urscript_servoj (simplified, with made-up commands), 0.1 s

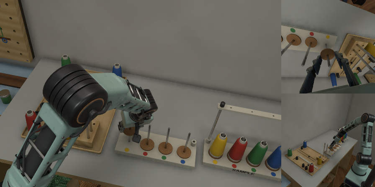R joints 56 25 25 118 22 30 -80, 472 -185 126, 35 19 -92, -47 89 1, 53. Torso joints 387. Base. Camera -209 -309 1028, 69 10 -72, 20 -98 6
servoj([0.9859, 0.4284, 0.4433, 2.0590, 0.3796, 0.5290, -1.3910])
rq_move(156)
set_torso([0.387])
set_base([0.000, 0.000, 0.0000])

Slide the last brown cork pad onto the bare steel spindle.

servoj([0.9849, 0.5065, 0.4457, 2.0779, 0.3804, 0.4359, -1.4233])
rq_move(165)
